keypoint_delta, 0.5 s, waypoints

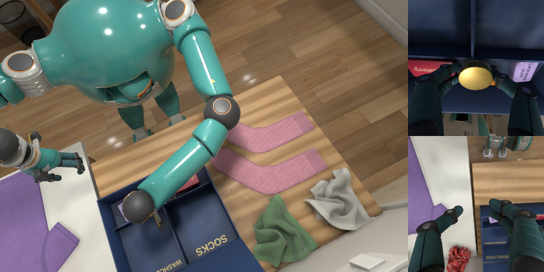R -457 661 176, 0 100 1, 90 0 43, 47, tips 0 -33 146, 12 31 146, -12 31 147. L -228 795 122, -10 97 23, -91 0 -42, 50, tips 0 34 145, 12 -32 146, -12 -33 146. Base. Camera 852, -9 92 38, 100 9 0

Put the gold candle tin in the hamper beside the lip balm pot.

Rt500500500i500500500m500501500 L500512500513500506486500494t500487497i500510498m500510498
